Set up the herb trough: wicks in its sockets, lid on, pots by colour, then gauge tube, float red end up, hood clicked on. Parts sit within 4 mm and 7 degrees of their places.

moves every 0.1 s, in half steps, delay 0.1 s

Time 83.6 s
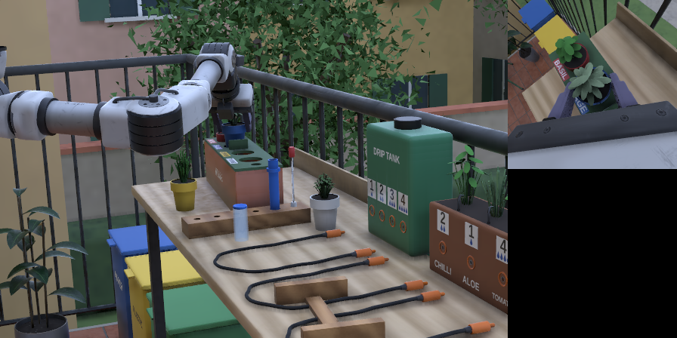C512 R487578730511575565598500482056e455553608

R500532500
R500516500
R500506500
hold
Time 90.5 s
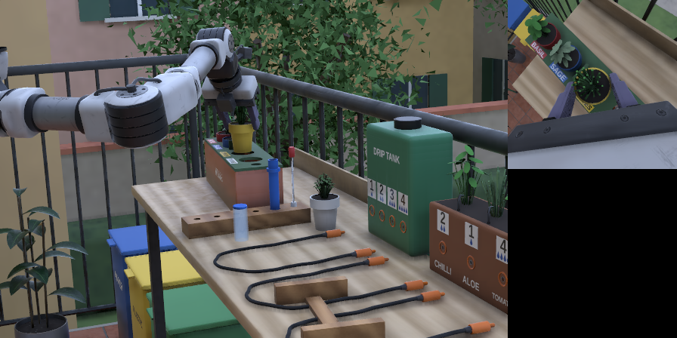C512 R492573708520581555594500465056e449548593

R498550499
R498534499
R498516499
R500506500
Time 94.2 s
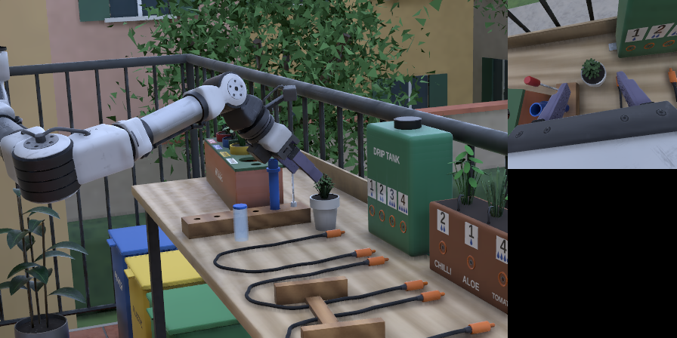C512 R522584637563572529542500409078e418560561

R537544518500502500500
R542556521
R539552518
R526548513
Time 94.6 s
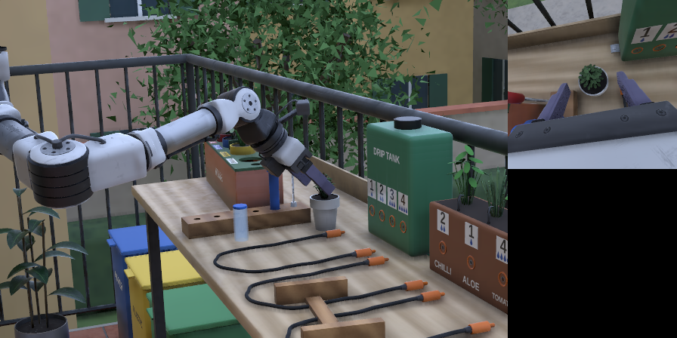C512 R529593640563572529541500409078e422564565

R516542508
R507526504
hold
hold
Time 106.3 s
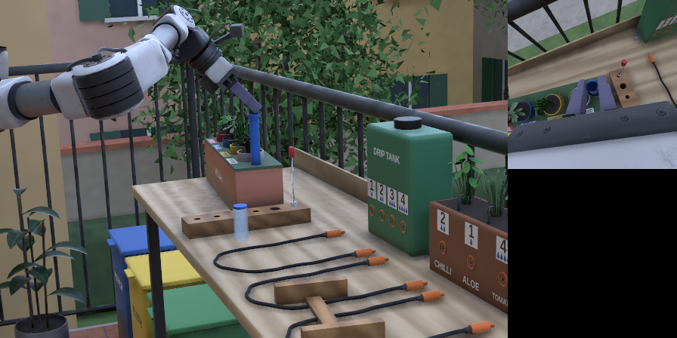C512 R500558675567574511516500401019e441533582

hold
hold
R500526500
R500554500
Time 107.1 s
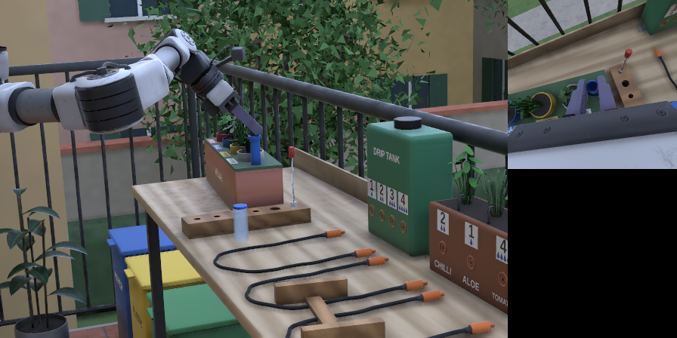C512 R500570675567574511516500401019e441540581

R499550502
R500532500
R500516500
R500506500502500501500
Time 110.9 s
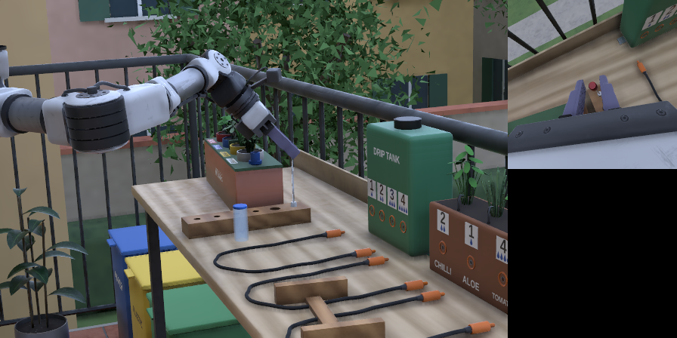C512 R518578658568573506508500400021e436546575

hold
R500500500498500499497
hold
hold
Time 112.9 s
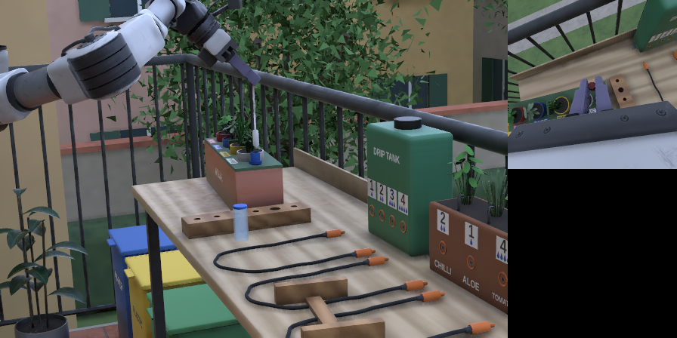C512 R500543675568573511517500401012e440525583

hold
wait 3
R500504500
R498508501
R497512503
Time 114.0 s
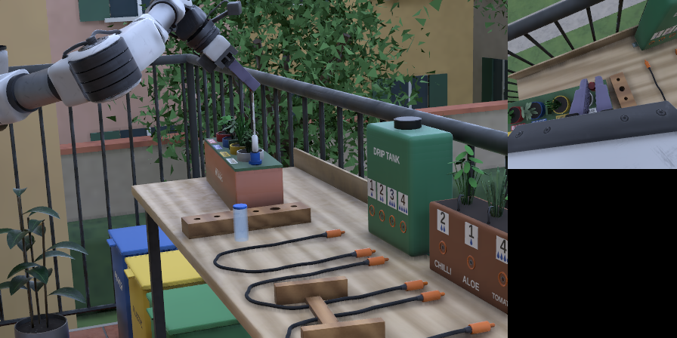C512 R499547675568573511517500401012e440526583

R500510500
R500508500
hold
hold
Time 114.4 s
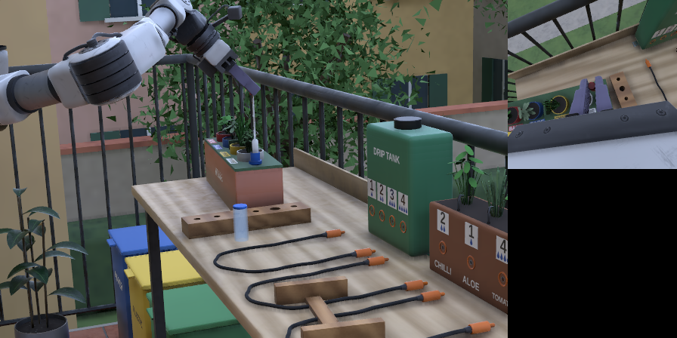C512 R499548675568573511517500401012e440527582

hold
R500526500
R500552500
R500570500
R499568502
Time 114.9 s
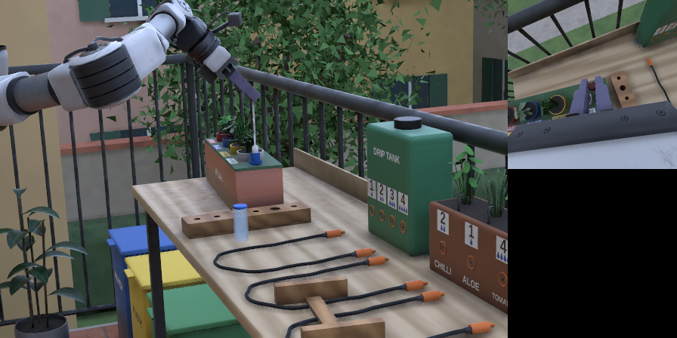C512 R500553675568573511517500401012e440530582

R498568501
R498566501
R498564499
R499558502
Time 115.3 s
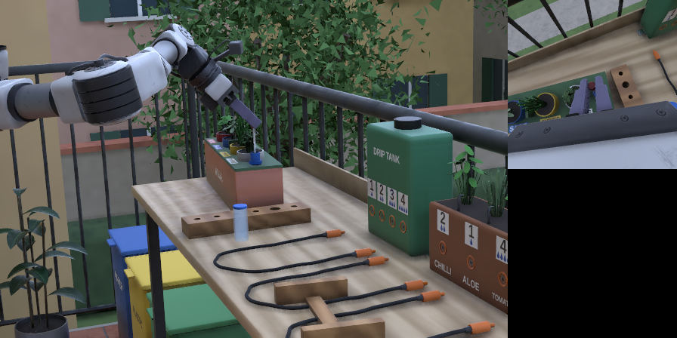C512 R499567675568573511517500401012e440536581

R499546502
R500532500
R500518500
hold
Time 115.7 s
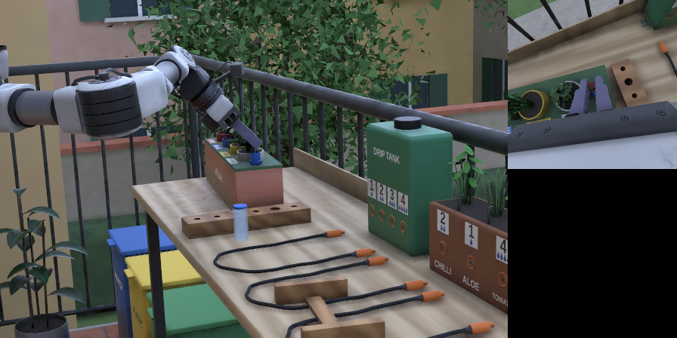C512 R500577675568573511517500401012e441541580

R500500500
hold
hold
R500500500502500501507
hold
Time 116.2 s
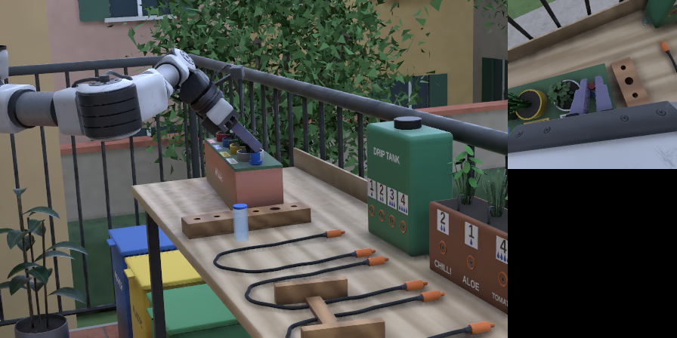C512 R500578675568573511517500401012e441542580

hold
hold
hold
hold
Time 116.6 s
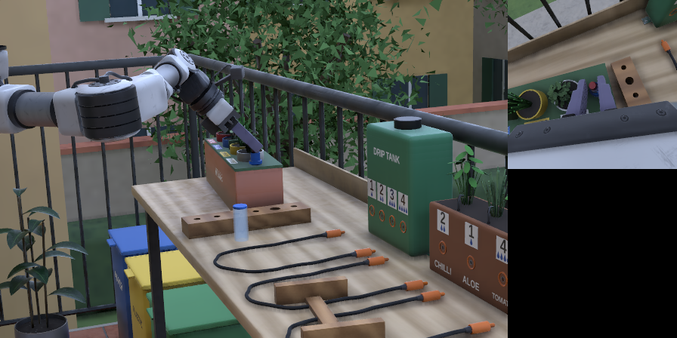C512 R499578675568573512517500401019e440542580

R492486498
R478464496
R470454482500502500504
R473466462498506501500
R479494437499512502513
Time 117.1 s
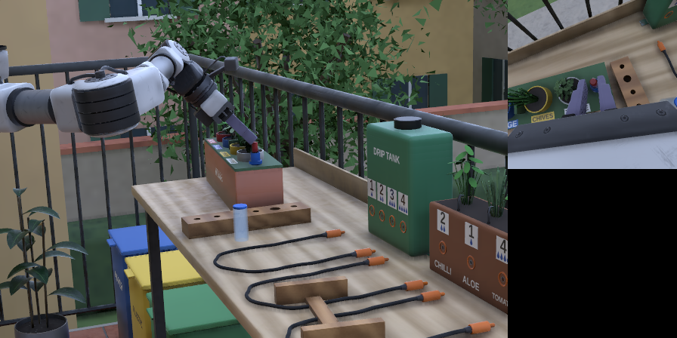C512 R496572674568573512516501401019e439539579

R479526412499516502500e443508440
R477546397501520502508
R476552395499520502500
R478548401499518502504
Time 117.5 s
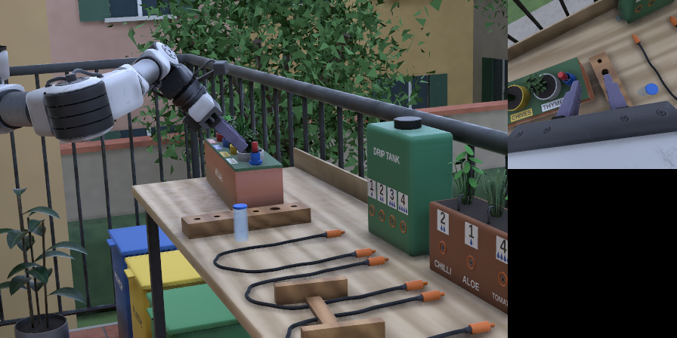C512 R491575658568574505506501400040e429541568

R479544406499516502500
R480540410499514502500
R481536414499512502500
R486526434499510502500
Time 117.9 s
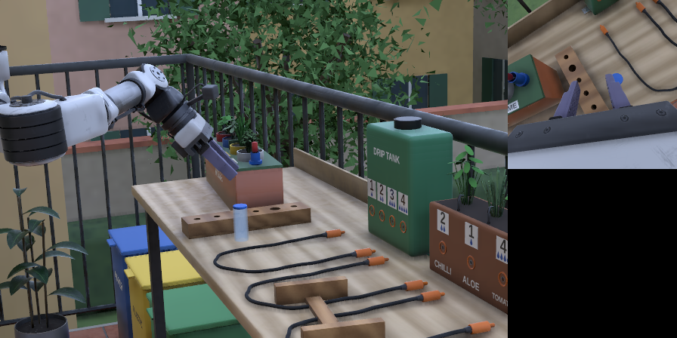C512 R487584638567574497495500400044e413547557

R492514467
R498504491
hold
R500500500
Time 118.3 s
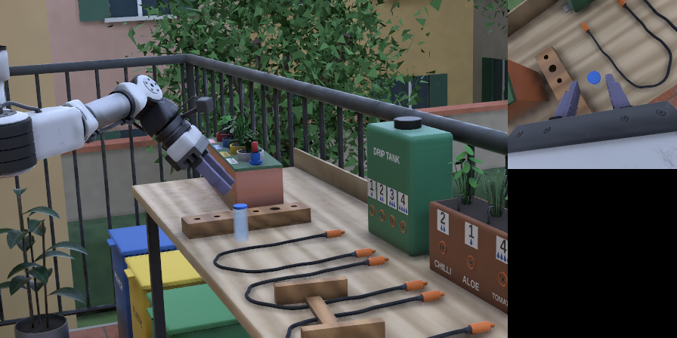C512 R485588630566575494491500400044e405549553

R502504501
R515522500
R526540496
R528546497
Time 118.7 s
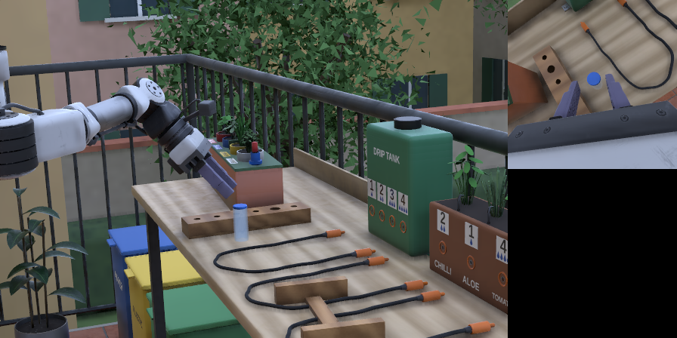C512 R487591629566575494490500400044e405550553

R521540497
R513536499
R509532498
R504522501
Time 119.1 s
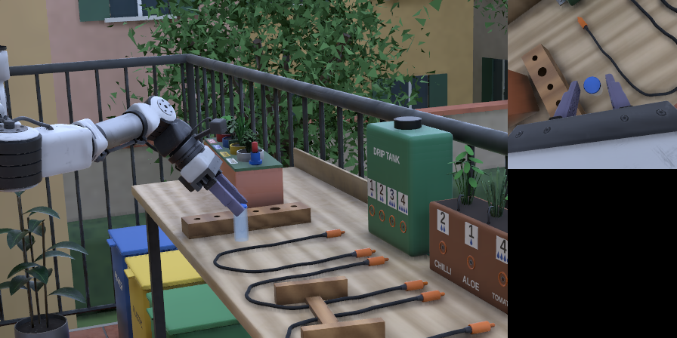C512 R491599629566575494491500400044e407554554

hold
hold
R500498500500500500477
hold
hold
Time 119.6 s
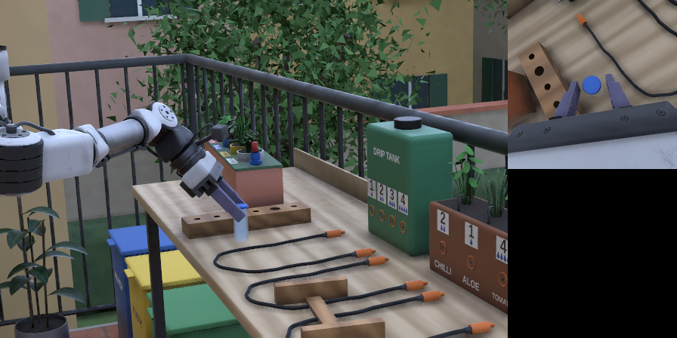C512 R491601629566575494491500400044e407556554

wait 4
R500500500500500500492
hold
hold
R501474504500498500500
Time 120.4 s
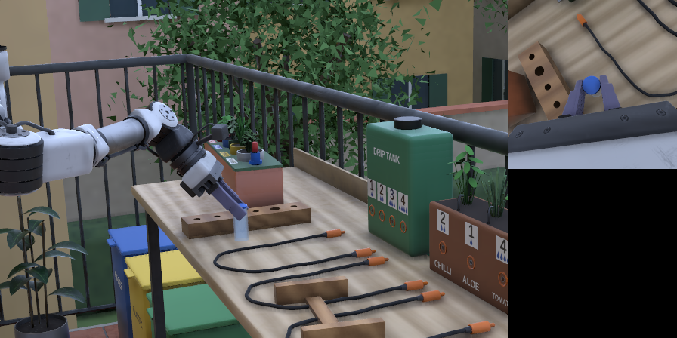C512 R491601629566575494491500400026e407556554

R502446515e517462505
R508428539500494500500
R512428565500490500500
R513426576500488500500
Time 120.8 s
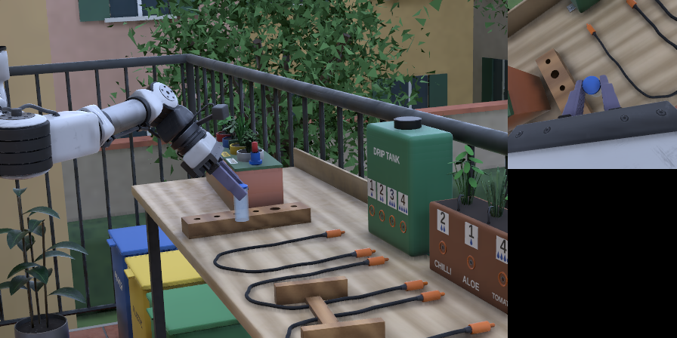C512 R492590634566575496493500400026e410550555

R513420576500486500500
R514412572500486500500
R514408572500486500500
R514410574500486500500
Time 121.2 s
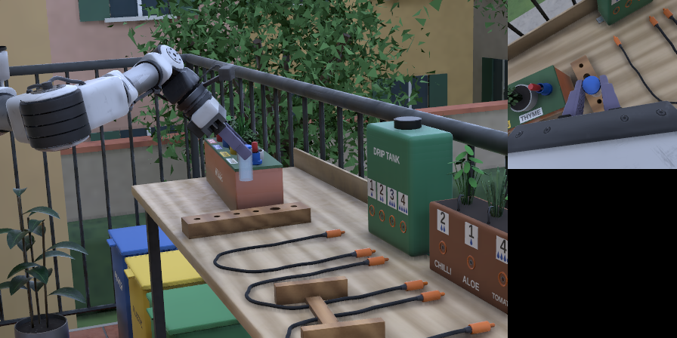C512 R495573649566575502503500400026e423542563

R515416576500486500500
R516434583500486500500
R517456587500486500500
R513488576500490500500
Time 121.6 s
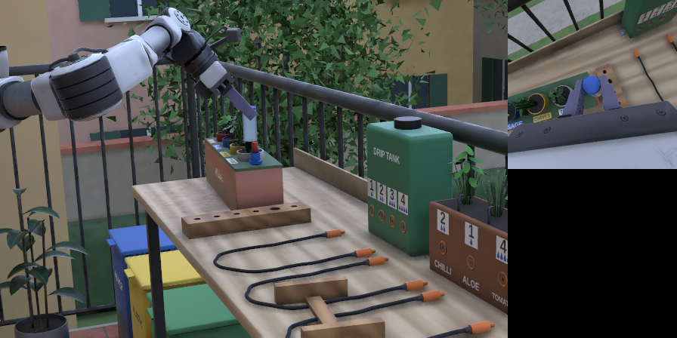C512 R498558666565575508512500401026e434532574

R510514556501494498500
R507530531501496498500
R503534511
R499532502
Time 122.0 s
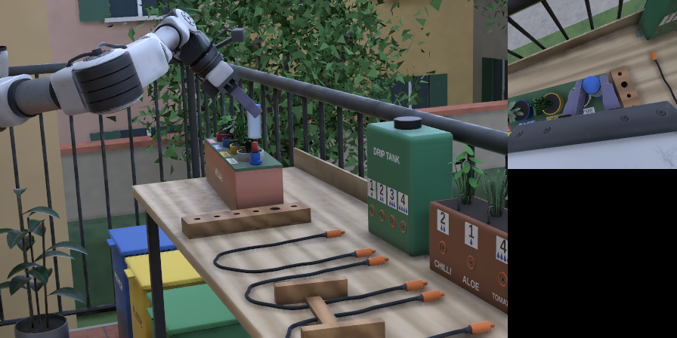C512 R500560676565575511517500401026e441531582

R498528499
R500516500
hold
hold
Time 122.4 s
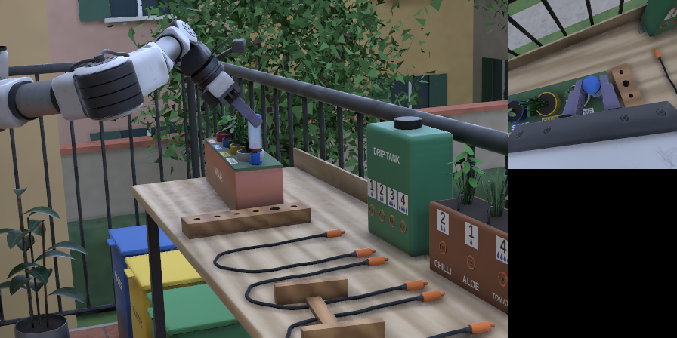C512 R500565676565575511517500401026e441534582

hold
R499502498
R499506496
R499510496
R499510496
R499510498
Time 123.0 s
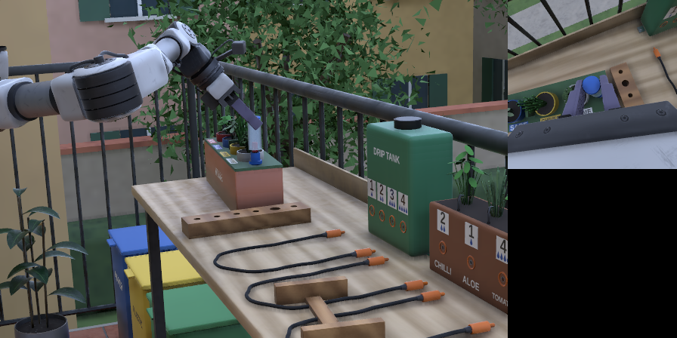C512 R500566675565575511517500401026e440534581

R499510498
R500510500
R500512500
R500510500
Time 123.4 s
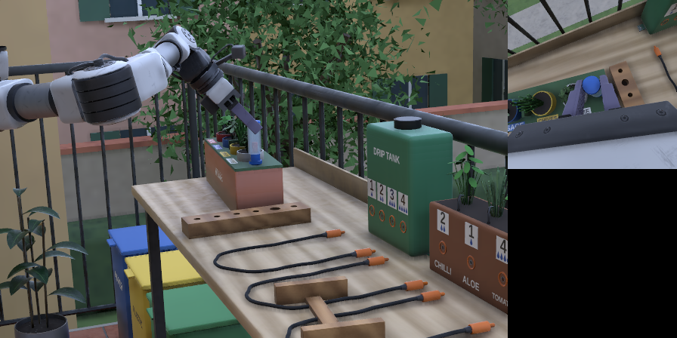C512 R499568675565575511517500401026e440535581

hold
hold
hold
R500508500
R500516500
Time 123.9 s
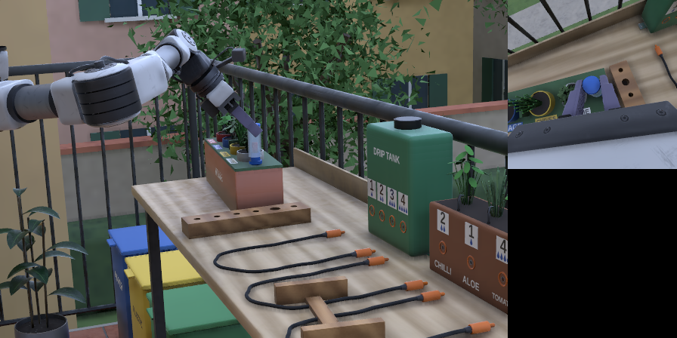C512 R499569675565575511517500401026e440536580

R500520500
R502514501
R502516501
R504520501
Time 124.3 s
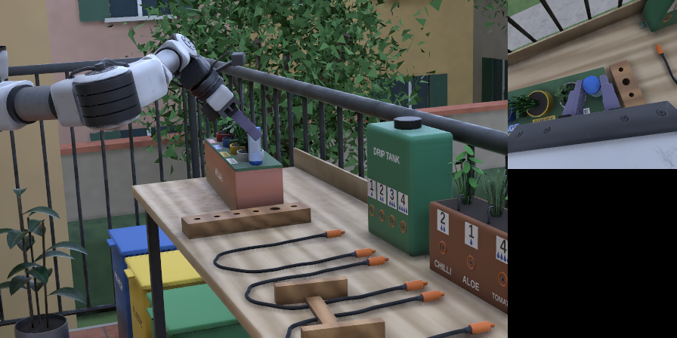C512 R499571674566574511517500401026e440537580

R504526501
R504530501
hold
hold
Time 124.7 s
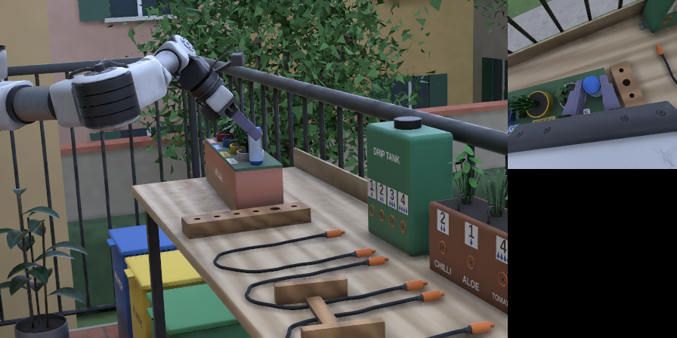C512 R500571675567573511517500401026e440538580

R504530501500500506490
hold
hold
R504534501
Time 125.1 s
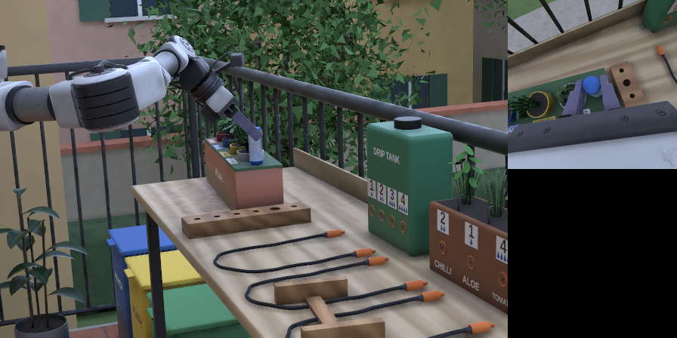C512 R500571674567573512517501401026e440538580

R504538501
R504542501
R505546503
hold
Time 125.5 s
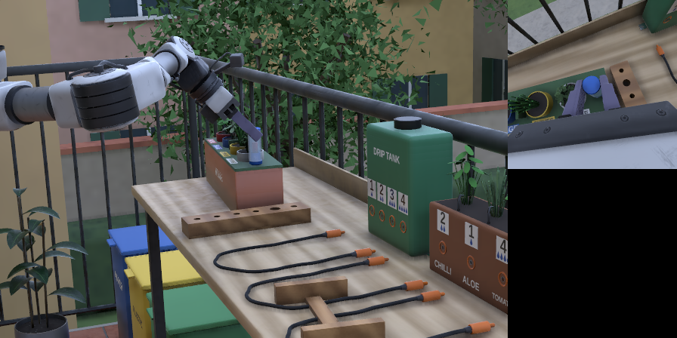C512 R499572674568573512517500401026e440538580

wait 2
R504536501
R502524501
R500512500
R498502499498500508510
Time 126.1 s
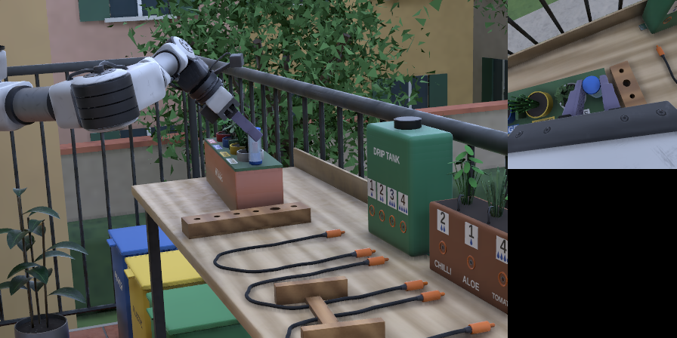C512 R500572674568573512517500401026e440538580

R498500501
hold
hold
R498500499
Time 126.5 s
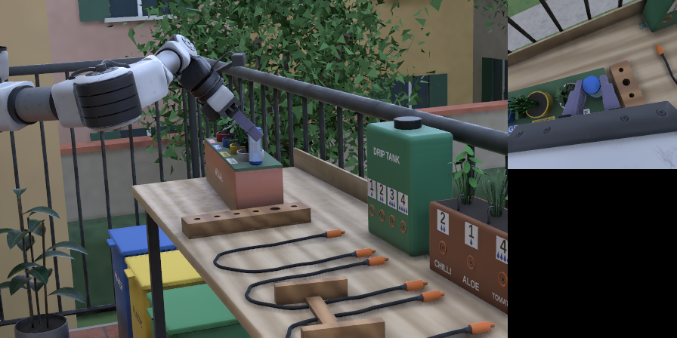C512 R500572675566574511517500401027e440538581

hold
R498498499
R486480496
R472458495500500500508
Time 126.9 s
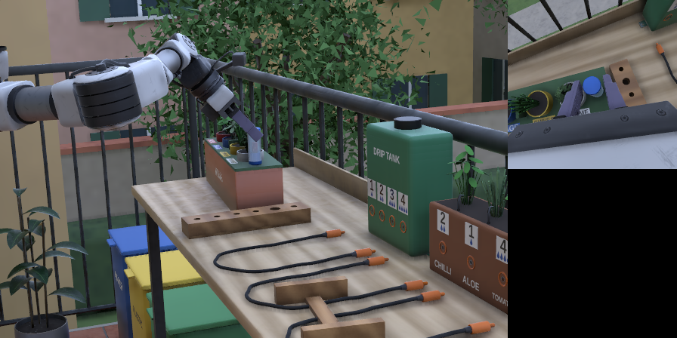C512 R499571675565575511517500401036e440537581

R457444491
R445442490500500500516
R437440488
R435440487500500500514
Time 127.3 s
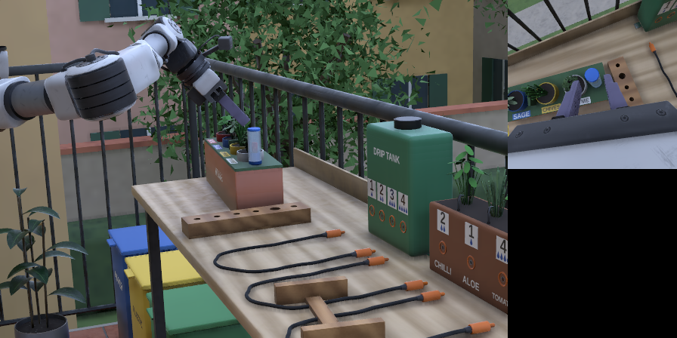C512 R491562673565575511517500401046e438532578

R433440487
R437446488
R459464491
hold
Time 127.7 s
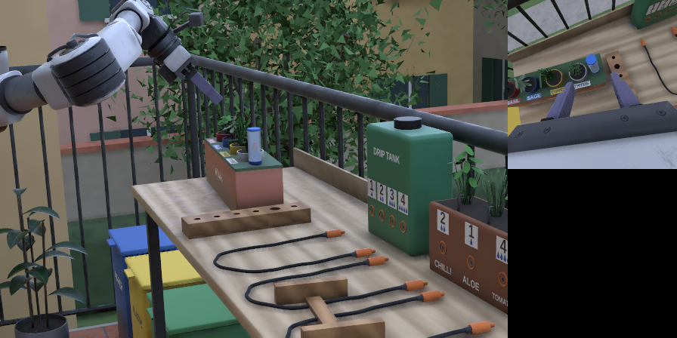C512 R478550671565575511517500401060e434526576

hold
R501502502
hold
hold
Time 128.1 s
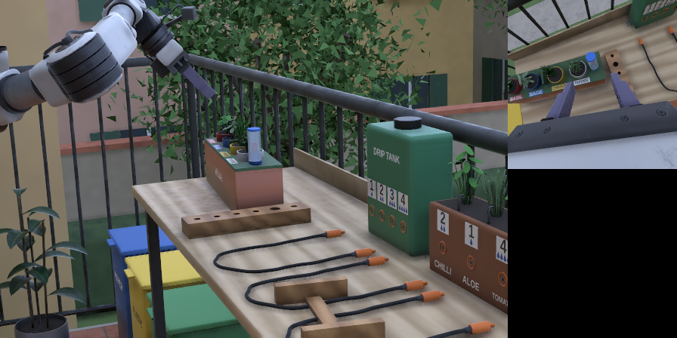C512 R476548670565575511517500401060e433524576

hold
hold
hold
hold
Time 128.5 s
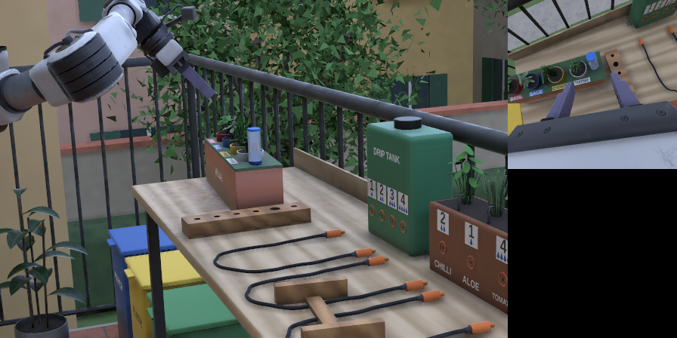C512 R476548671565575511517500401060e433524576

hold
hold
hold
hold
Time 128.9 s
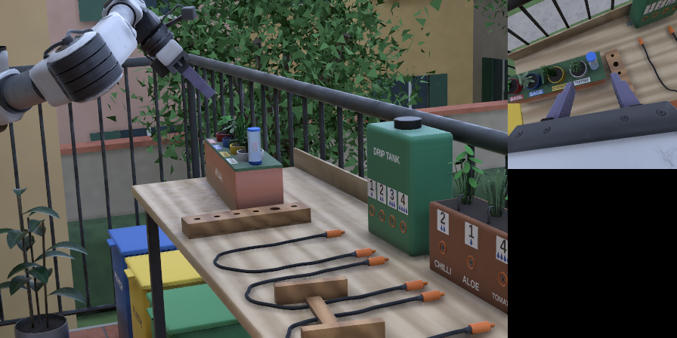C512 R476548671565575511517500401060e433524576

done
